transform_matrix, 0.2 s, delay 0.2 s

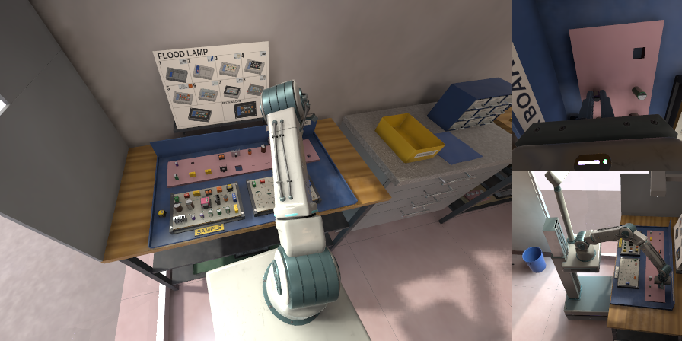R 635 -259 841, 0 1 -100, -100 8 0, 11. Base. Head -18 51. Camera -3 126 1531, 60 -19 -78, -31 -95 0
matrix: -0.084 -0.996 -0.003 0.635 -0.996 0.084 0.005 -0.259 -0.005 0.003 -1.000 0.841; gripper: 0.011
base: 0.000 0.000 0.000
head: -0.312 0.890

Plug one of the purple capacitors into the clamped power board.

matrix: 0.159 -0.987 -0.002 0.614 -0.987 -0.159 0.004 -0.245 -0.004 0.001 -1.000 0.887; gripper: 0.000
head: -0.310 0.890
